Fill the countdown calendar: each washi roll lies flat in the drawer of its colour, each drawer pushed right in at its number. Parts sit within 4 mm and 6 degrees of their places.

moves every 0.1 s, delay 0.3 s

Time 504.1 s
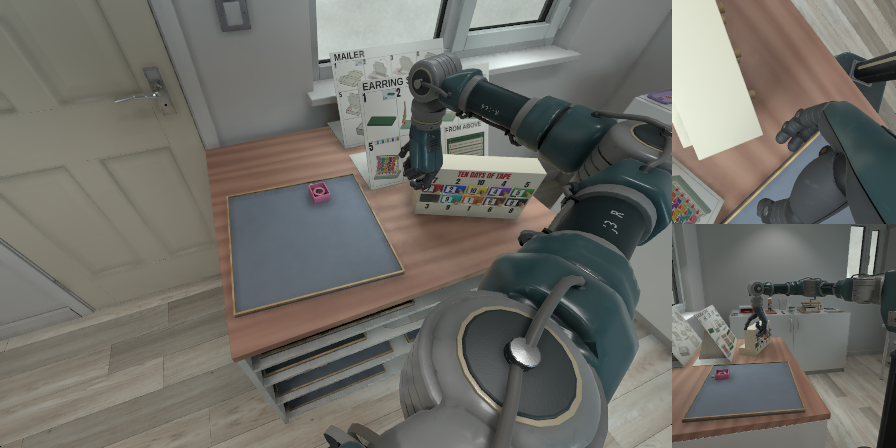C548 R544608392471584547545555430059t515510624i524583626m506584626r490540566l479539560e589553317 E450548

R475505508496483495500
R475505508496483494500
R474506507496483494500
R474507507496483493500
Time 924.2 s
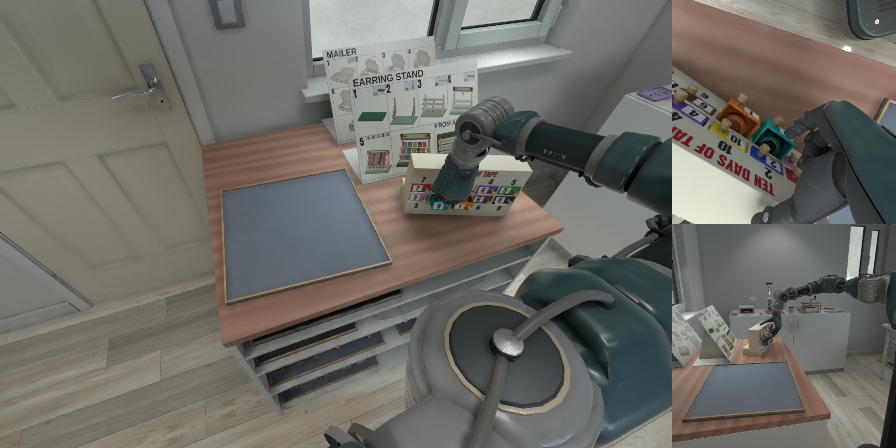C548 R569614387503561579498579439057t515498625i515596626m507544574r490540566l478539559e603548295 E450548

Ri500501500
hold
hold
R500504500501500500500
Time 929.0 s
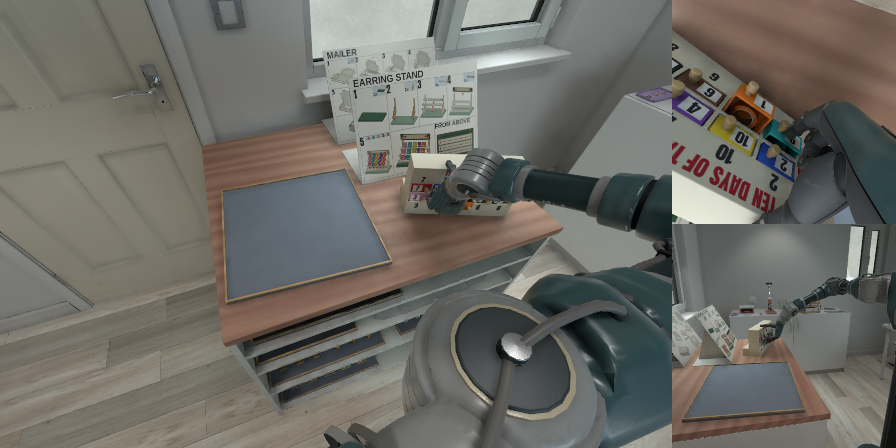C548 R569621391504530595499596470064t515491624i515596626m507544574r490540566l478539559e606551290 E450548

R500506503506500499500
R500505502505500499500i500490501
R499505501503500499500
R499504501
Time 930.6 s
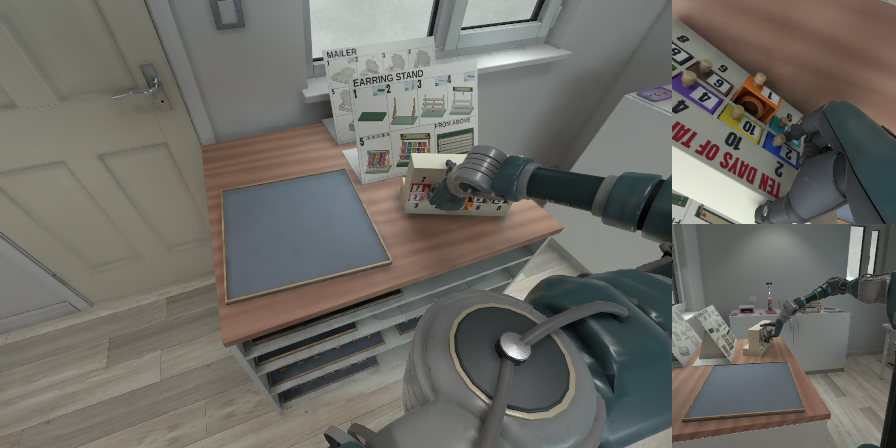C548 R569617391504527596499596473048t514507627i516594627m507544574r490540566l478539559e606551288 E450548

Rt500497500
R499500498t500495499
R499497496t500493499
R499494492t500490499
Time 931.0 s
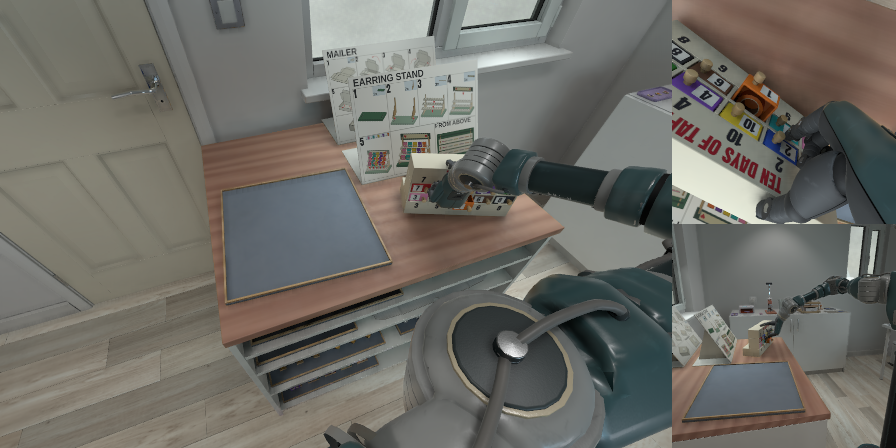C548 R569616391504530595499596470046t514509627i515594627m507544574r490540566l478539559e606549288 E450548

R498491487499499499500t501491499
R499491484497497498500t501497499
R499494486494493497500t500506499i500499499
R500498490491490495500t500509499i500496498
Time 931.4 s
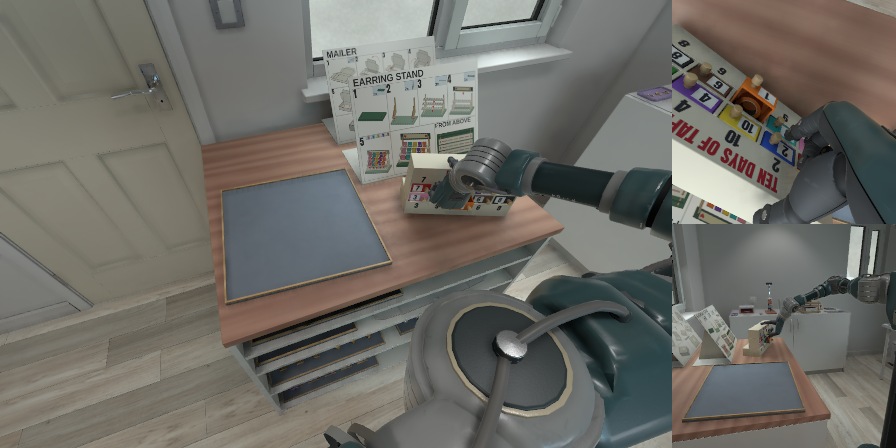C548 R569615388504530595499595470056t514499626i515594627m507544574r490540566l478539559e606549287 E450548

R500501493490487493500t500509499i500497498e499491502
R500503493489486492500t500511500i500498498
R500504493489487492500t500512500i500495499
R499504493490487491500t500511500i500489500
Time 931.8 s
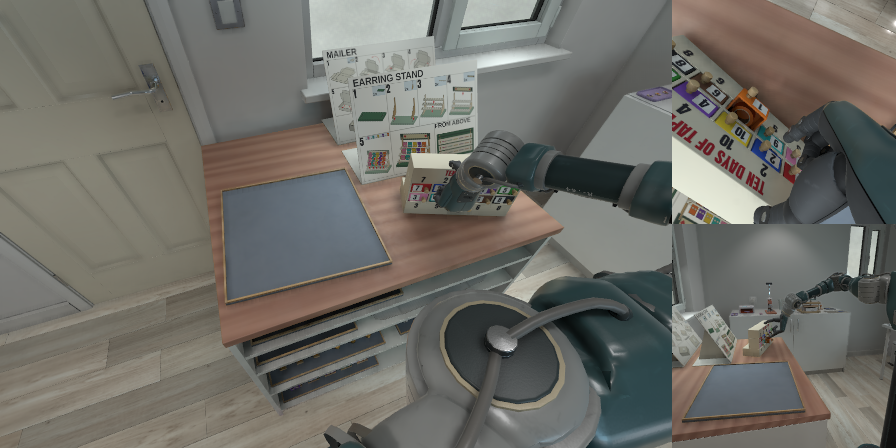C548 R569613383495539592509592461048t515505624i515590627m507544574r490540566l478539559e607545284 E450548

R499505494491487490500t500509500i500488500
R499505494491487489500t500508500i500488500
R498505495491487489500t500508500i500488500
R497506495491487488500t500501500i500496500
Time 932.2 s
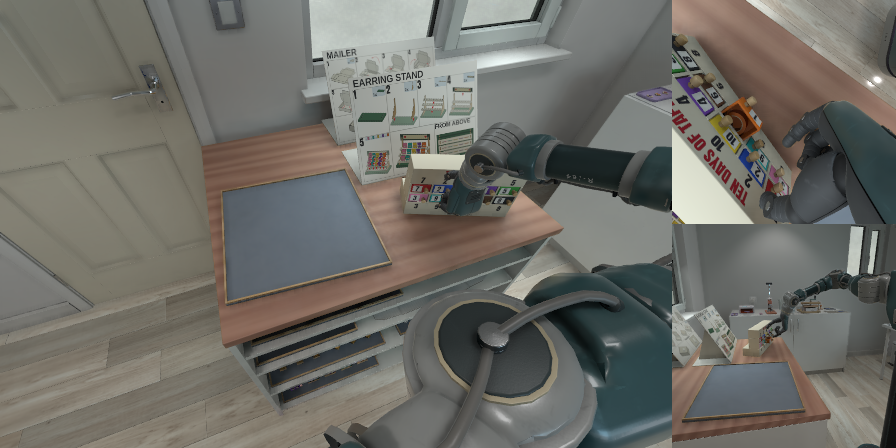C548 R569616380484554583528583452030t515518624i515582625m507544574r490540566l478539559e606541286 E450548

R496507496492487488500t501515496i502484496m500500498r500501498l501500499
R495507497493488487500t500502500i500496500m500500501r500500501l501500500e493501517
R494507499495488487500t501509498i501490498m500499500r500500499
R494507501495488486500t500495502i499504502m499500501r500500501l500500501
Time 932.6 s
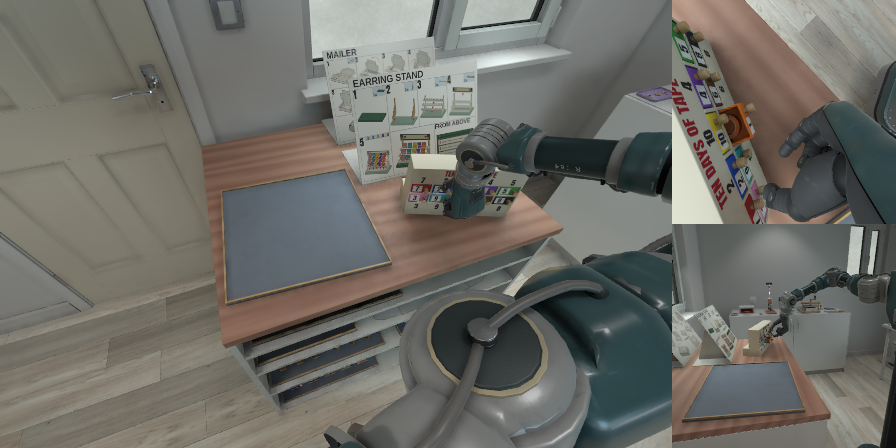C548 R568619377479567571551570449018t515525624i515570625m507544574r490540566l478539559e603538291 E450548

R493508502496488485500t501505499i501495499m500500499r499500500l500500499
R493508503497488485500t499495501i499505501m500500501r500500501l500500501
R492507503498488485500
R492506504498489485500t499495501l500500501
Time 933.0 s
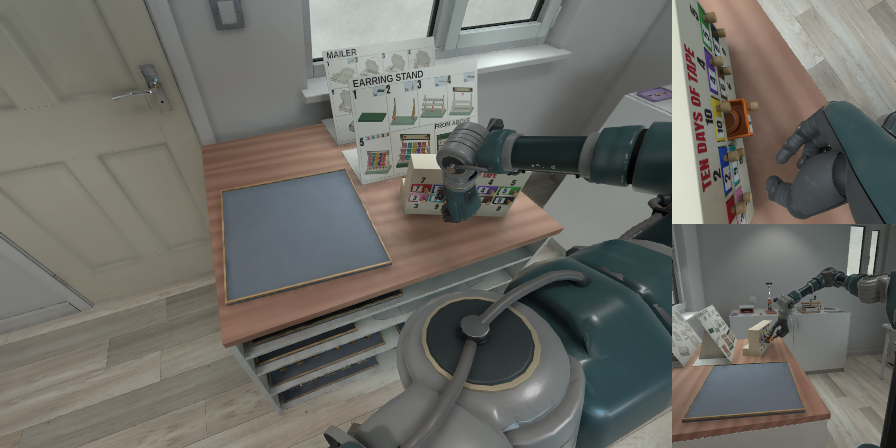C548 R566623377481577561571554455008t515531624i516563625m506543574r490540565l479539559e600538298 E450548

R492506505500489485500
R492507506501489485500
R492507506502489484500
R491506507504489484500
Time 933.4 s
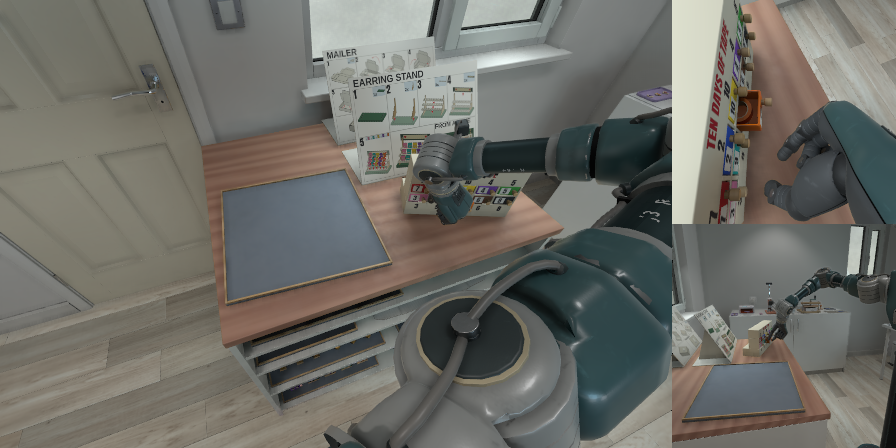C548 R564626379488582556588535468012t515528624i515566625m506543575r490540566l479539560e596539306 E450548

R491506507505489485500
R492506506506490486500
R494504505506492488500
R496503504505494491500
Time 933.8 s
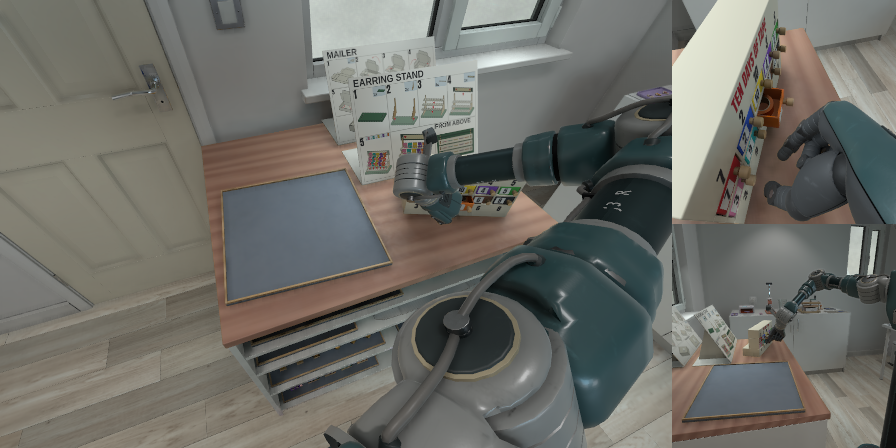C548 R561629382497581558598515484013t515527624i515566625m506543575r490540566l479539560e591542314 E450548

R498502502
R499500500501499499500
hold
hold
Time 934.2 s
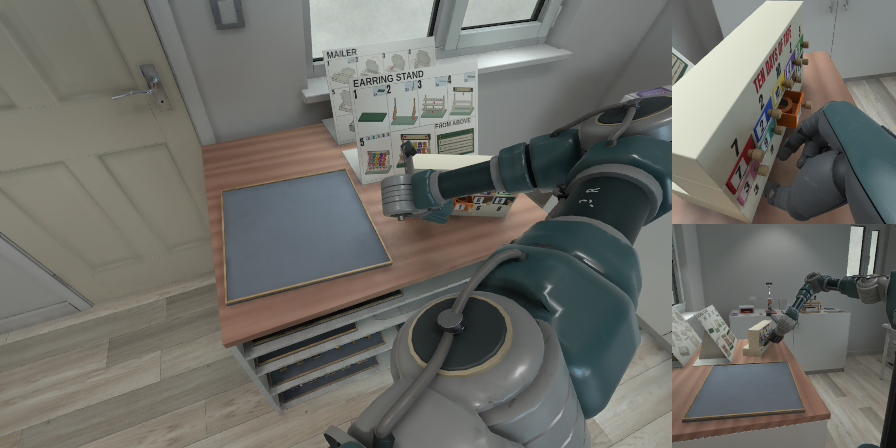C548 R559631384503577564600500496013t515527624i515566625m506543575r490540566l479539560e587546319 E450548

R500500500
R500501503
R500502506
R500503508t500503500i500498500
R500502507500500499500t500506500i500496500
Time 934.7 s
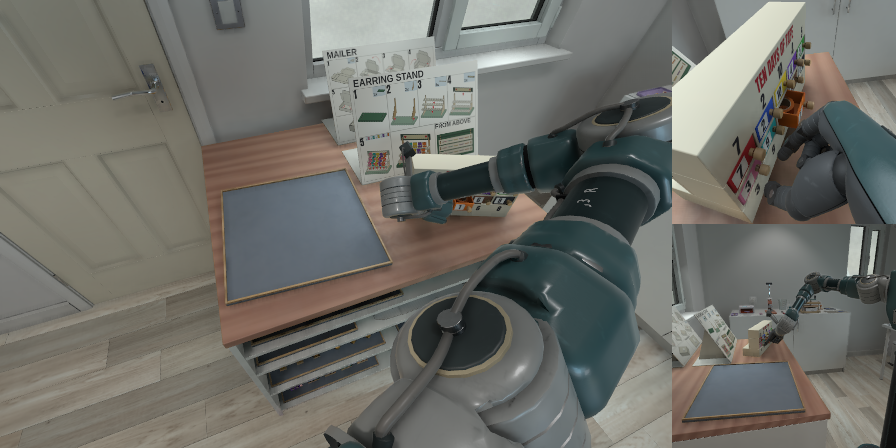C548 R559631385503577564600500496013t515527624i515566625m506543575r490540566l479539560e586546319 E450548

R500501504i500496500
R500500501t500505500i500496500
Rt500504500i500496500
Rt500504500i500496500
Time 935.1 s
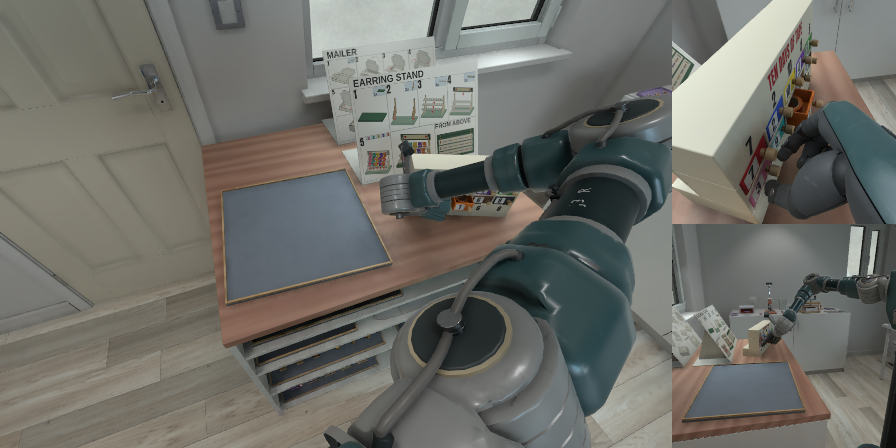C548 R559632388503577564600500496010t515530624i515565625m506543575r490540566l479539560e585548320 E450548

Rt500505500i500495500
Rt500499500i500495500
Rt501505498i501495498
Rt502516494i503486494m500500497r500500498l500500498
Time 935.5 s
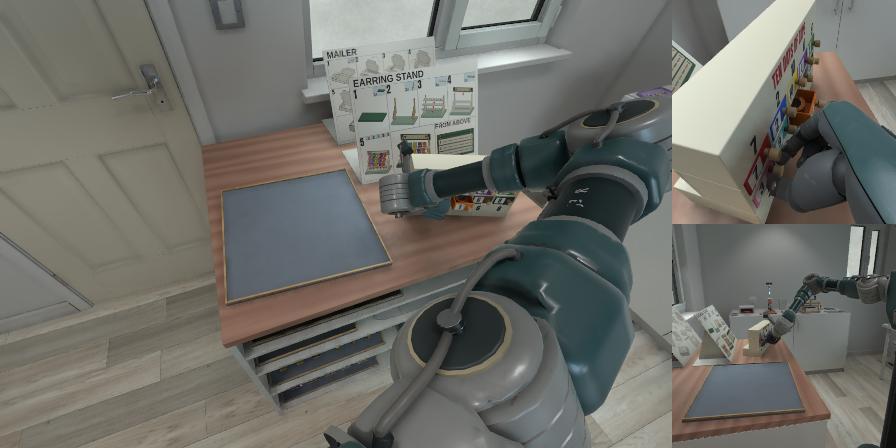C548 R559632389503577564600499496002t515535625i516560625m506543575r490540566l479539560e585548321 E450548

Rt503527489i505477489r500500497
Rt503529488i505475488m500500497l501500497
Rt503528488m500500497r500500497
Rt503527488m500500497r500500497l501501497
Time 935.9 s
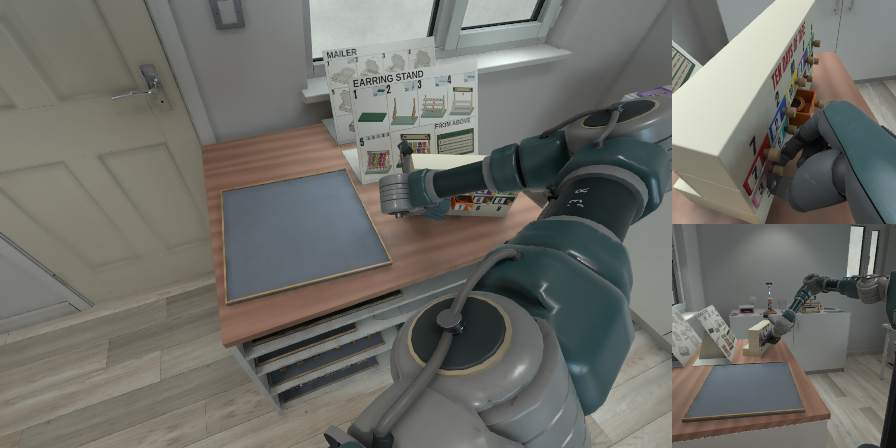C548 R559632389503577564600499496000t515536624i516557625m506543574r490540566l479539559e585548321 E450548

Rm500500497r500500497
R500500499m500500497r500500497l500500498
R501501498m500500497r500500497l500500498
hold
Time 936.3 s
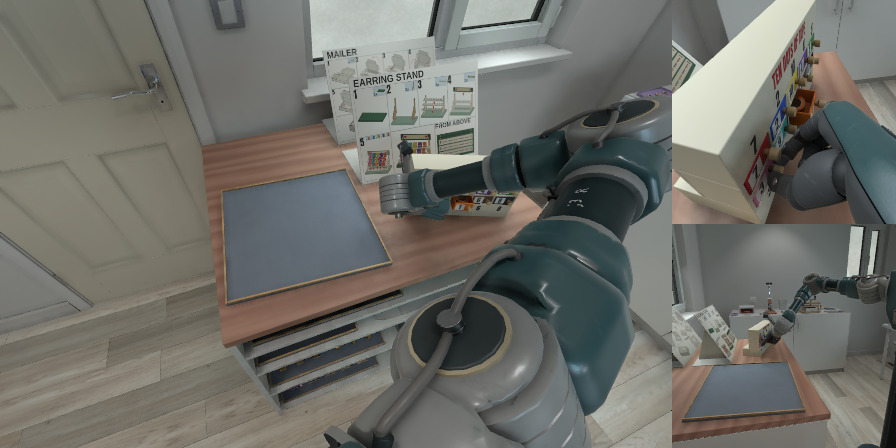C548 R559632389503577564600499496000t515537624i516557625m507544569r490540561l479540555e585548321 E450548

R501501497m500500497r499501498l500501498
R500501495
hold
R500500495m500501498r500501499l500501499
hold
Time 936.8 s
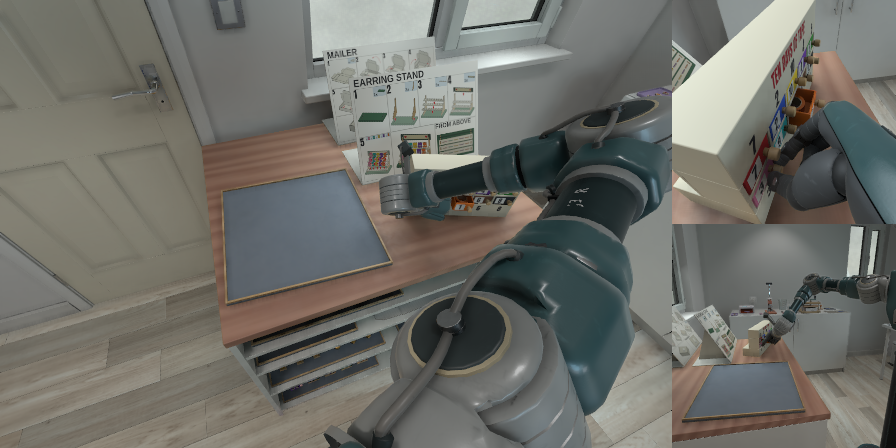C548 R559633388503577564600500496000t516537624i516557625m507544566r490540558l479540553e585548321 E450548

hold
Rr500502499
hold
hold
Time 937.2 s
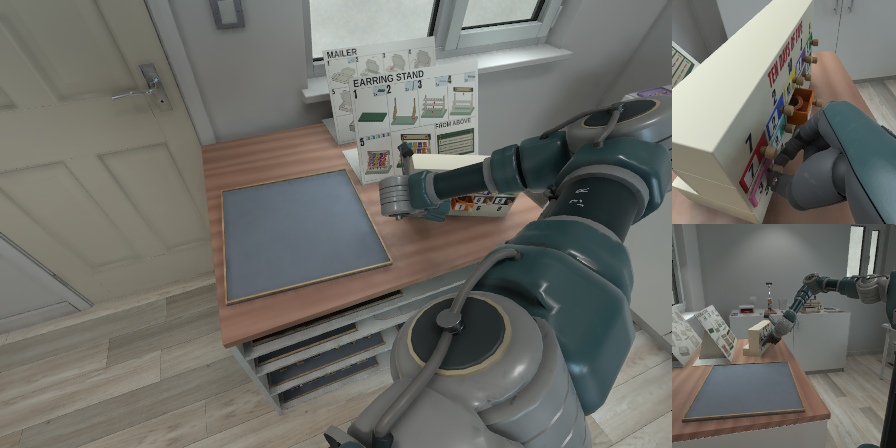C548 R559633388503577564600499496000t516537624i516557625m507545563r490541557l478542552e585548320 E450548

R501500496
hold
R500500494
R500500493
R500500493
R500499493
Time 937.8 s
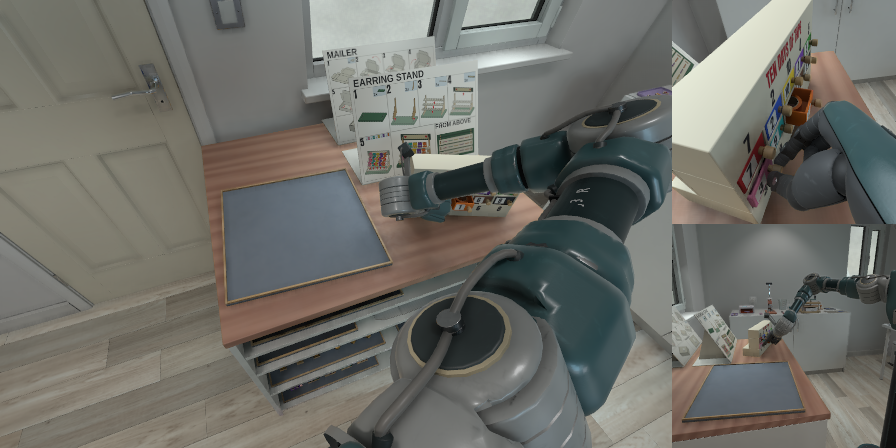C548 R559633387503577564600499496000t516537624i516557625m507545563r490543556l478542551e585548320 E450548

R500499493
R500499494
hold
hold
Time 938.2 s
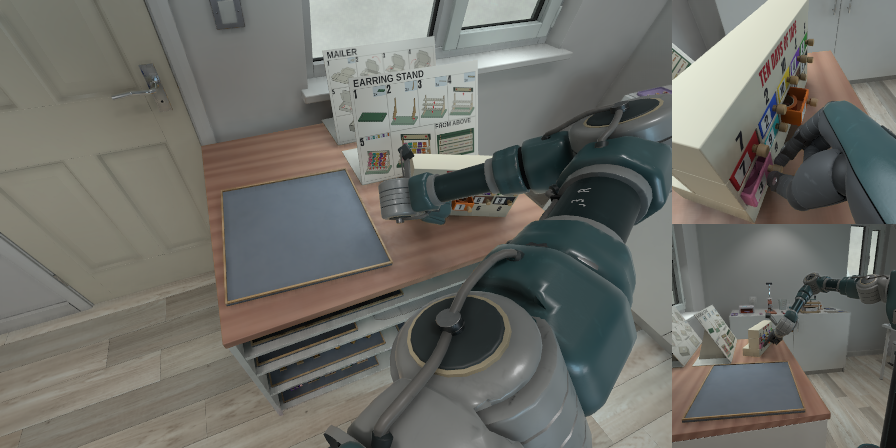C548 R559633385503577564600499496000t516537624i516557625m507545563r490543556l478542551e585547320 E450548

hold
R500500497
R500500496
R500500495
R500499494
R500499494
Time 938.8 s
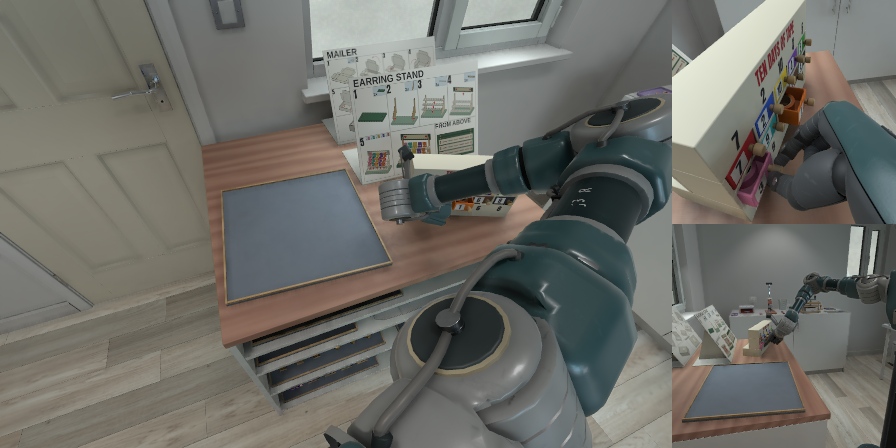C548 R559633385503577564600499496000t516537624i516557625m507545563r490543556l478542551e586547320 E450548

R500499494
R500499494
R500499494
R500499494
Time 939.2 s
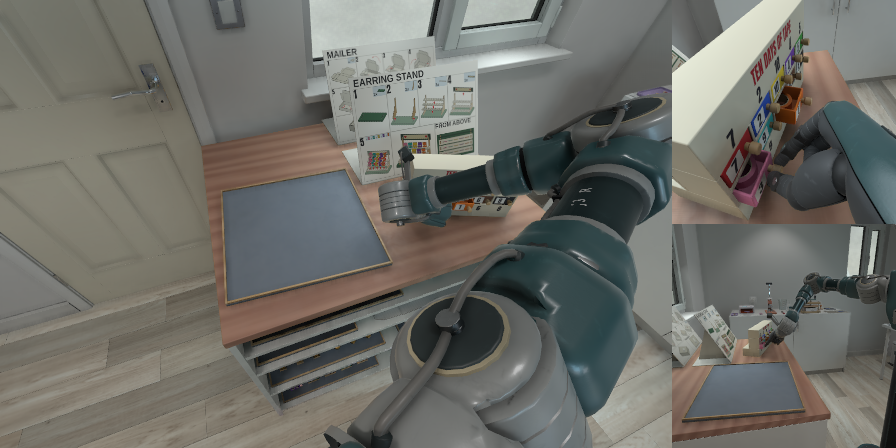C548 R559633383503577564600499496000t516537624i516557625m507545563r490543556l478542551e586547320 E450548

R500499495
hold
R500500497
Rt501527488
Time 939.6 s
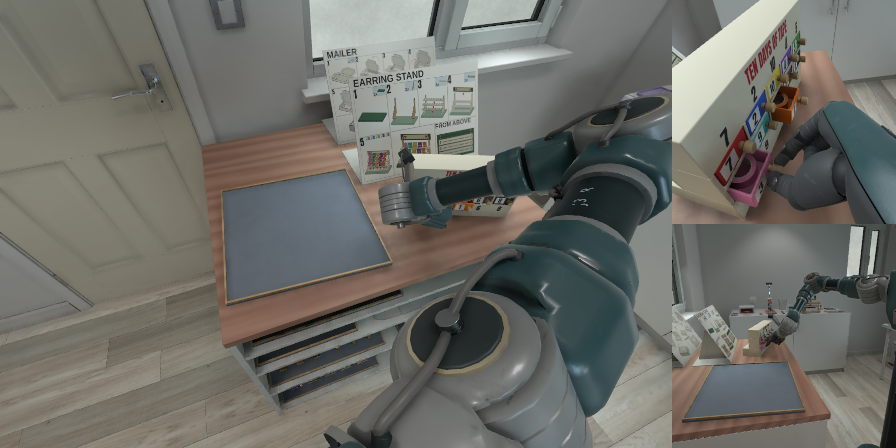C548 R559633382503577564600499496000t516537624i516557625m507545563r490543556l478542551e586547319 E450548

hold
hold
R500499497
R500499496
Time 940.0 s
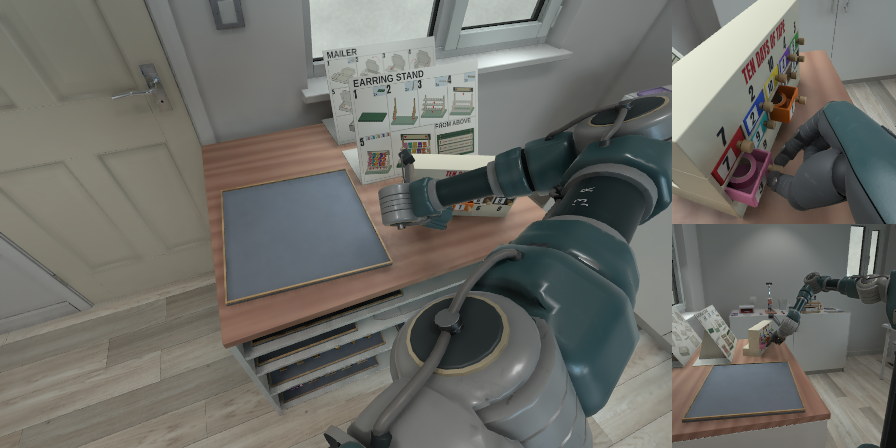C548 R559633382503577564600499496000t516537624i516557625m507545563r490543556l478542551e586547319 E450548

R500499495
R500499494
R500499494
R500499494
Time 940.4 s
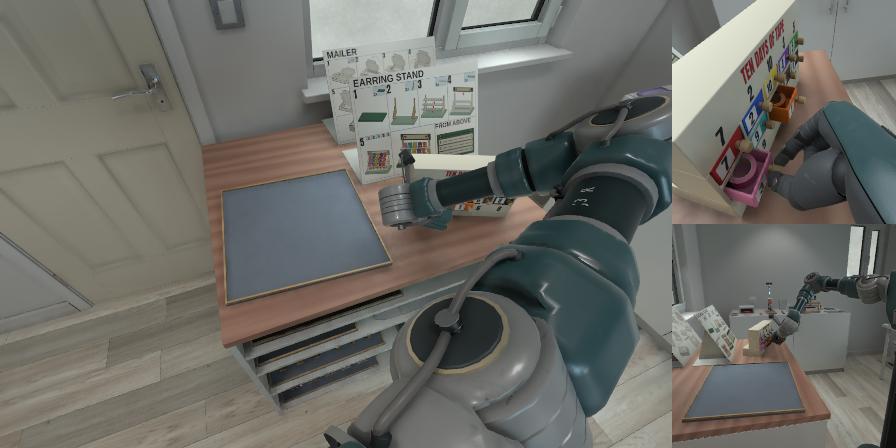C548 R559633381503577564600499496000t515537624i516557625m507545563r490543556l478542551e586546319 E450548

R500499493
R500499493
R500499493
R500500493
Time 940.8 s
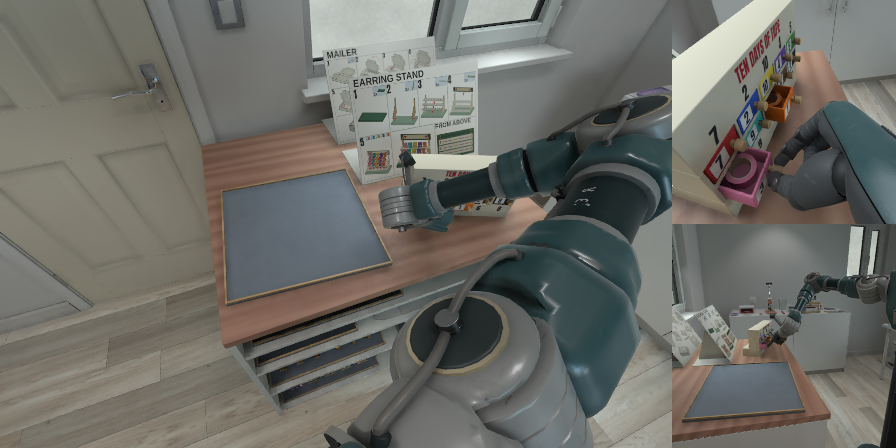C548 R559633380503577564600499496000t515537624i516557625m507545563r490543556l478542551e586546319 E450548

R500500494
R500499495
R500499496
hold
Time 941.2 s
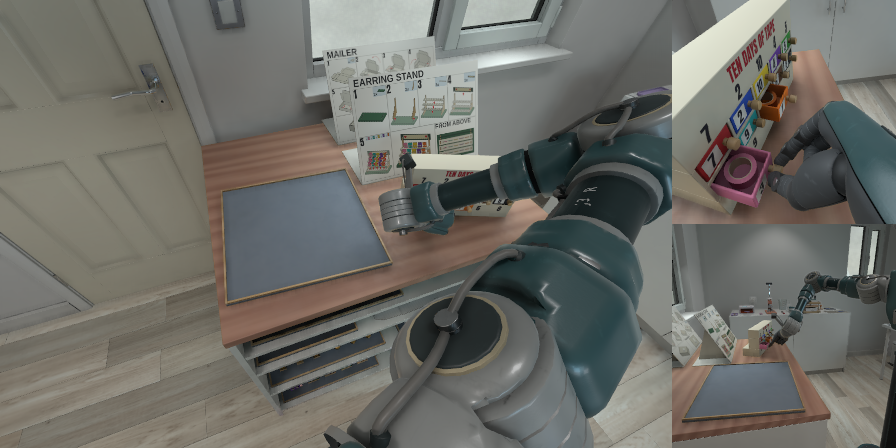C548 R559633378503577564600499496000t515537624i516557625m507545563r490543556l478542551e587546319 E450548

hold
Rt502521492i504481492
Rt500507498i501493498
Rt500499500i498500500
R500499499t498499500i495501500
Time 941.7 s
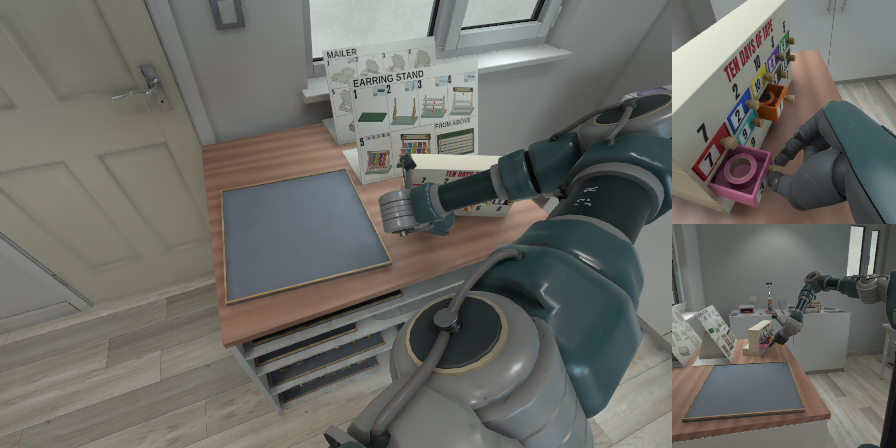C548 R559633377503577564600499496000t515537624i516557625m507545563r490543556l478542551e587545319 E450548

Rt499499499i499501499
Rt499498499i499502499
Rt499494499i498506499m500500502r500499501l500499501
Rt500492500i499508500r500499502l500500503
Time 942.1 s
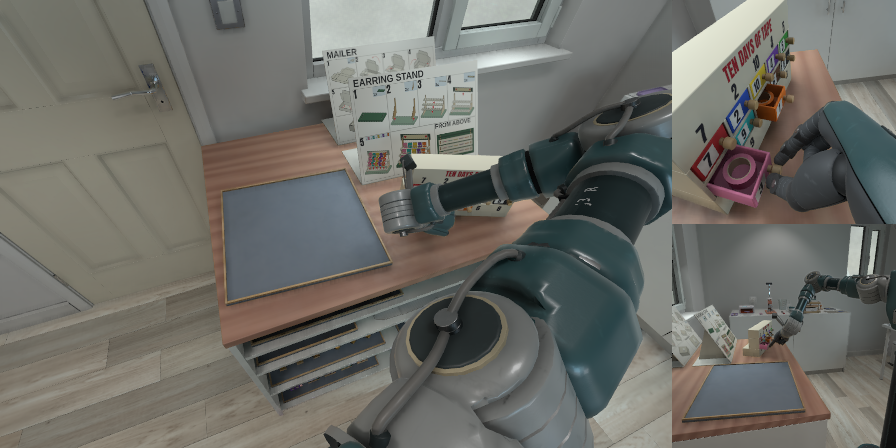C548 R559633377503577564600499496002t516535625i516559626m507545563r490543556l478542551e587545319 E450548

Rt500494501i499505501m500499507r500498506l501498505
Rm500499504r500499504l500499503
Rm499499506l501498504
Rm499500505r500498503
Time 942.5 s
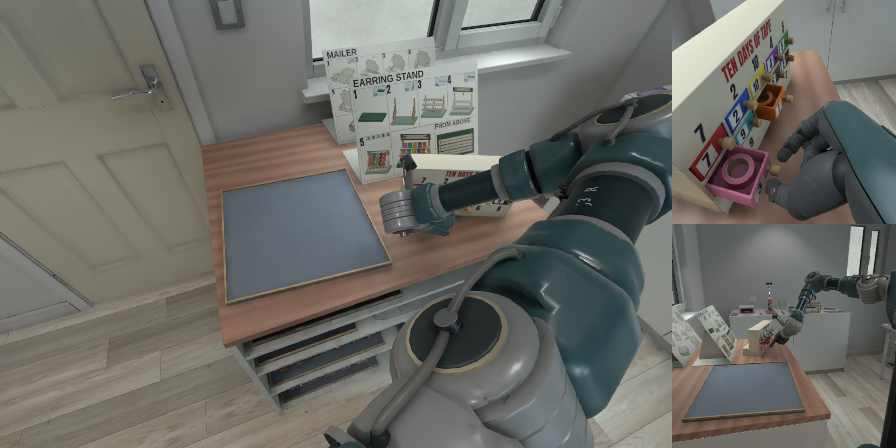C548 R559633377503577564600499496012t515528624i515566625m507545565r490542558l478541553e587545319 E450548

Rt500501500m500500505r500498503l501499503
R499495498m500500502r500499503e503501497
R499491497m500500502
R500486496500500501500m500500501r500501501
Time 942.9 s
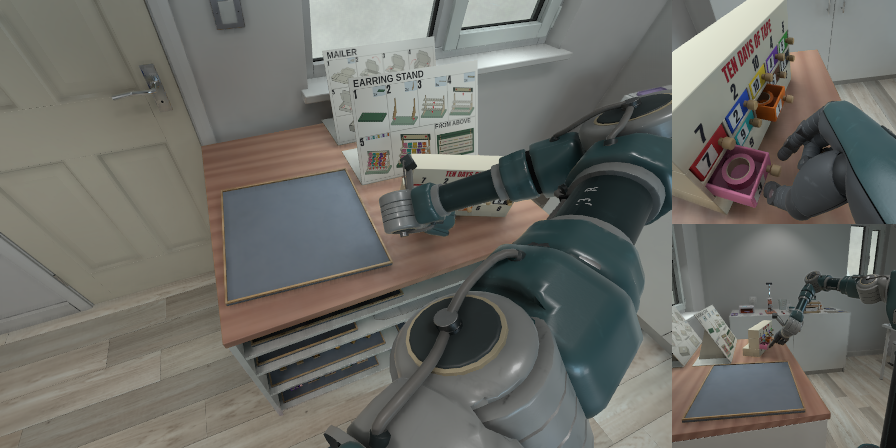C548 R559633377503577564600499496014t515527625i515567626m506543572r490540563l479539558e587545319 E450548

R501483496499501501500t500498500i500502500r500501501
R502486499496504504500t500492500i500507500r500501501
R503491503492507507500t500487500i500512500
R505494508490509509500t500487500i500513500
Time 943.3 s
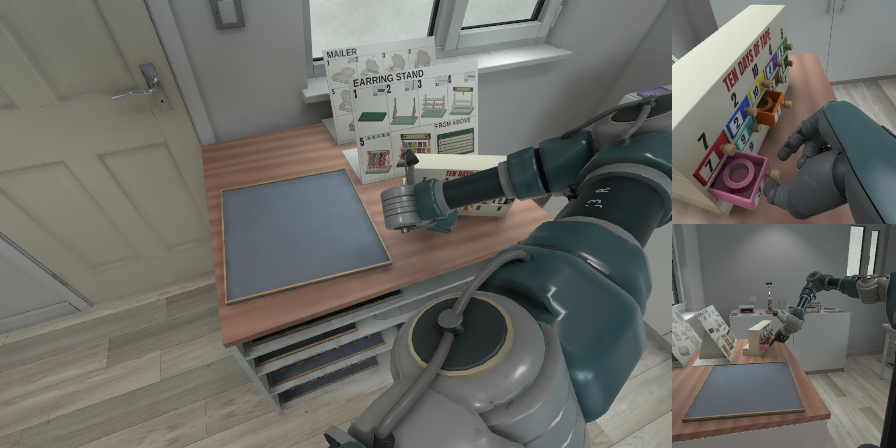C548 R559628376502577564600500496013t515527625i515567626m506543574r490540565l479539559e588544317 E450548

R506496509489510510500
R506497508489510511500
R505497507490509510500
R503498505492507507500
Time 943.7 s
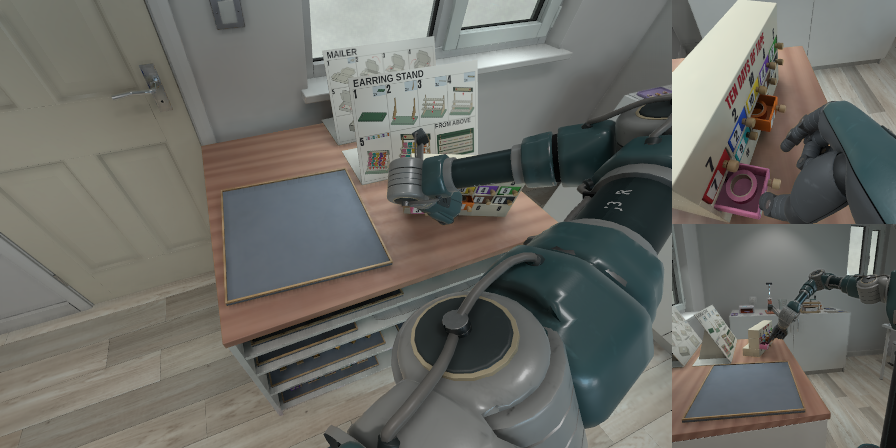C548 R560625378501584554598509485033t515514625i515580626m506543574r490540566l479539559e591542314 E450548

R501498503495504505500
R500499501498502502500
hold
R500500499500500500500
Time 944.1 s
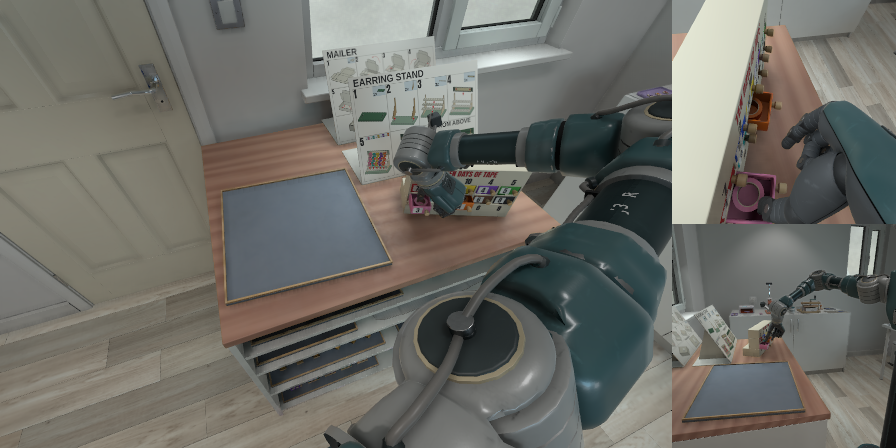C548 R562625380496590543594518471036t515512625i515582626m506543574r490540566l479539559e591542313 E450548

hold
hold
R501504502
R502510506
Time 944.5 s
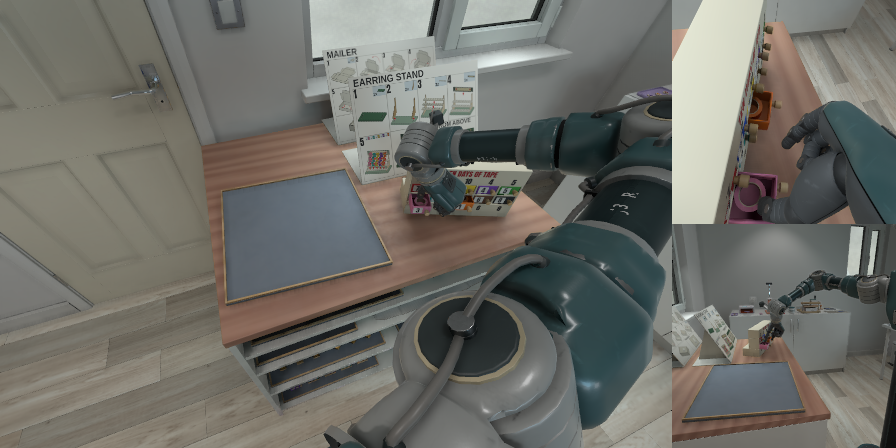C548 R562625381495591541594519470036t515512625i515582626m506543574r490540566l479539559e591543313 E450548

R503513507
R504512505
R504511503
R503510503
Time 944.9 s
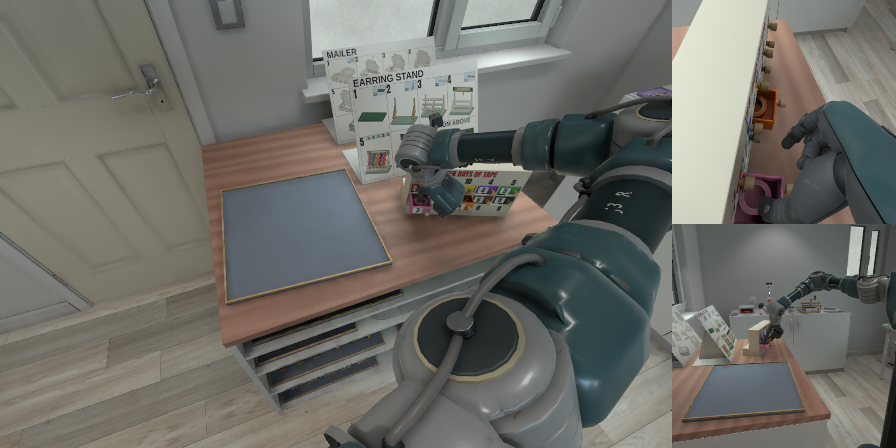C548 R563628383495591541594519470036t515512625i515582626m506543574r490540566l479539559e590543314 E450548

R501506503
R498502502
hold
R498498499
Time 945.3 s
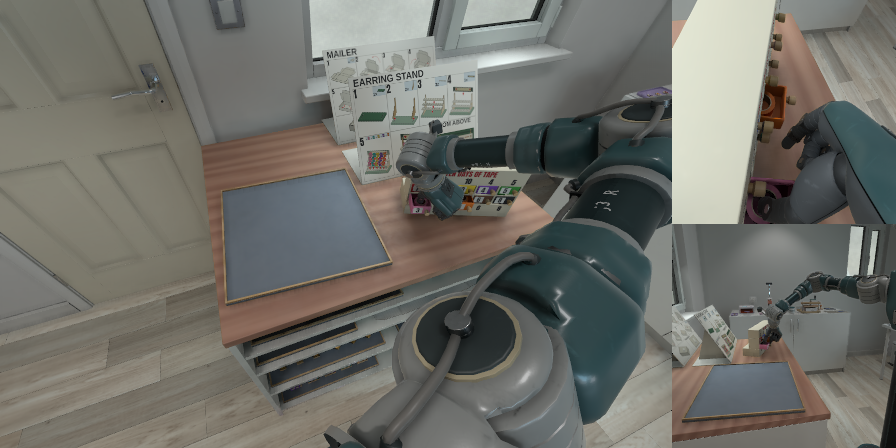C548 R564632385495591541594519470036t515512625i515582626m506543574r490540566l479539559e589545316 E450548

R497492496
R495486493500501500500
R493479492499503502500e505499494
R492476493498504504500e506500493
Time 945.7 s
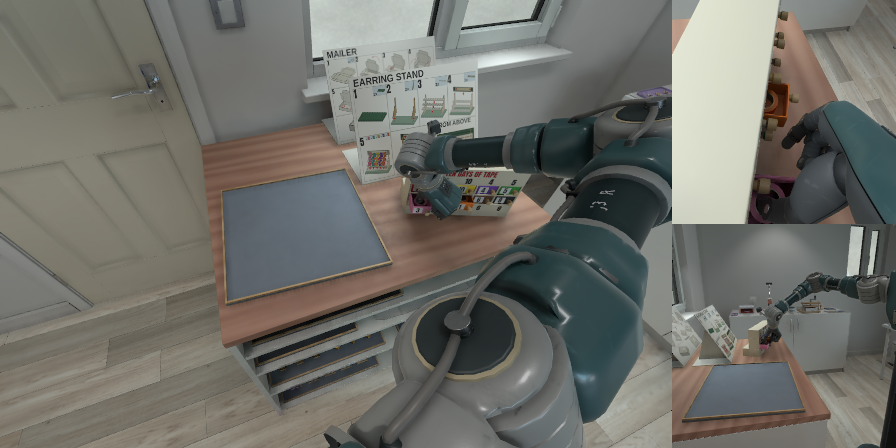C548 R564632385495591541594519470036t515512625i515582626m506543574r490540566l479539559e588545317 E450548

R493477495498505504500
R493482496499506504500
R496490497499504503500
hold
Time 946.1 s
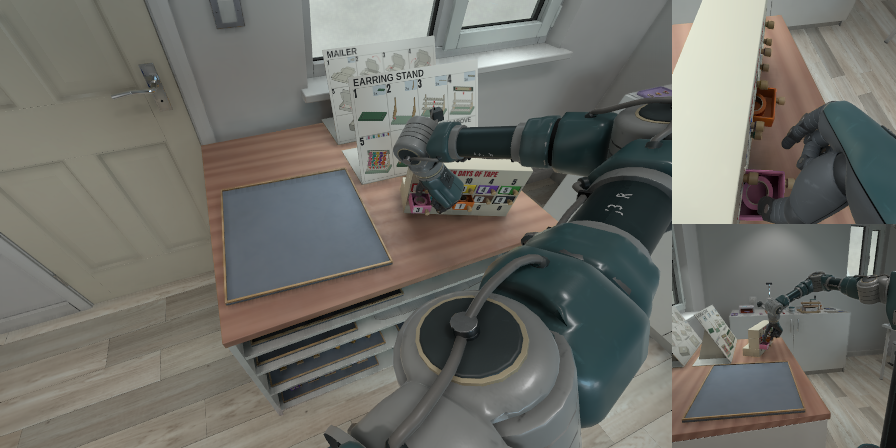C548 R561623383493591540591522466036t515512625i515582626m506543574r490540566l479539559e590544315 E450548

R500499499
hold
R500500499
R501504499501499499500
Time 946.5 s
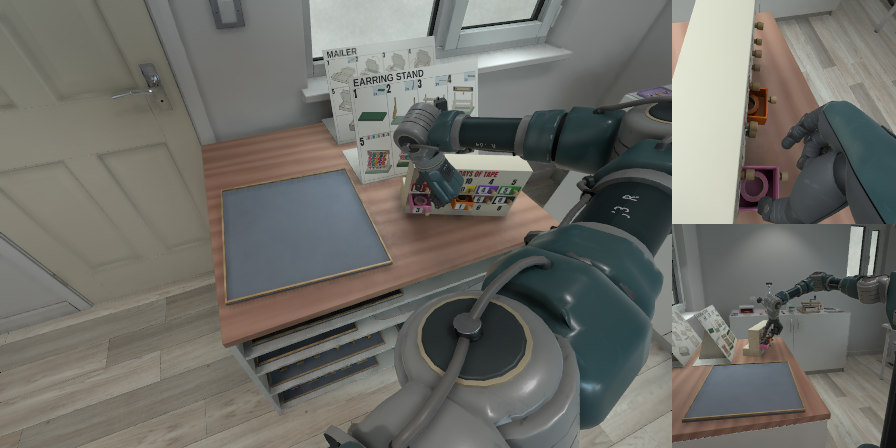C548 R560620382492592539589524461036t515512625i515582626m506543574r490540566l479539559e591544314 E450548

R503508500501497497500
R505514501502495496500
R507518502502493495500
R507518502501495496500
R506514503
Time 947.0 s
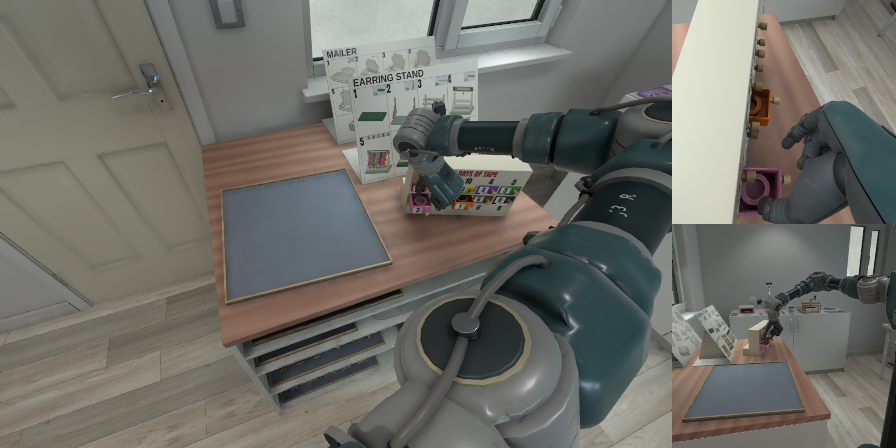C548 R561622382494591540591522464036t515512625i515582626m506543574r490540566l479539559e590544314 E450548

R504512503
R503511503
R501508502
R499504502
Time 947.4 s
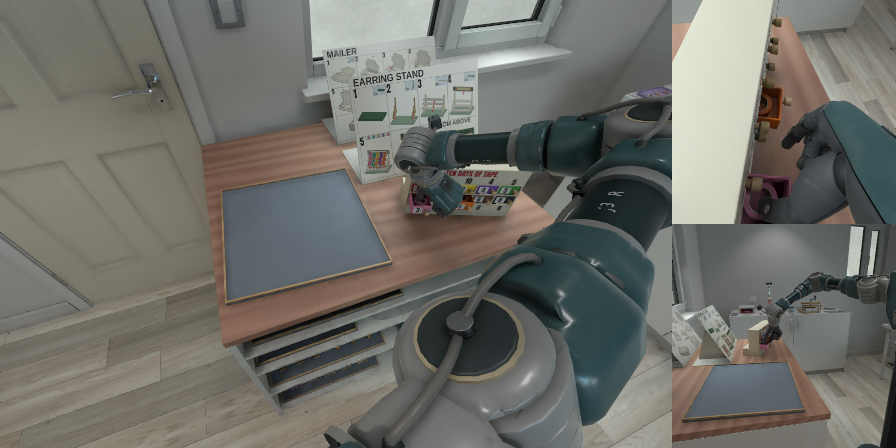C548 R563630384495591541593519470036t515512625i515582626m506543574r490540566l479539559e589544316 E450548

R498500501
R498498499
R497492496
R495484493
